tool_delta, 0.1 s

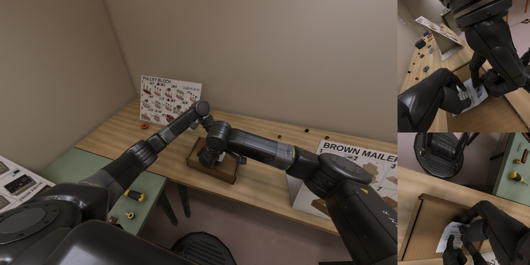R 70 512 351, 31 73 61, -61 64 -46, 0, tips 14 44 122, 24 51 125, 7 57 128, -10 43 56, -22 42 51. L 82 518 392, -6 98 -17, -91 2 41, 9, tips 16 -30 124, 15 -64 125, 6 -43 74, -10 -40 66, -21 -39 59. Base. Head 18 44. Camera 612, 0 70 71, 100 0 0

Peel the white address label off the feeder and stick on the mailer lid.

R499500499500500500500t505514494i497491496m499493497r500500500l500500501 L498501510500500500501t500500500i500499500m500500499r500500499l500500499 B500500500
